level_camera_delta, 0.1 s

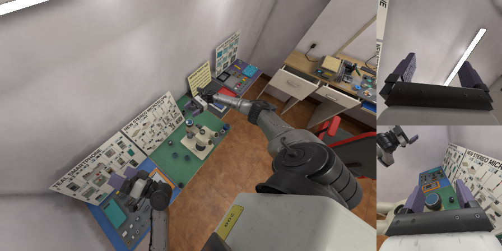R 11 644 433, -78 6 -62, -61 8 79, 68. L -255 513 50, -90 -16 41, -1 -93 -37, 94. Base. Camera 971, 0 89 46, 100 0 0

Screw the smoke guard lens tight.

R518553489505484505500 L500500500 B500500500
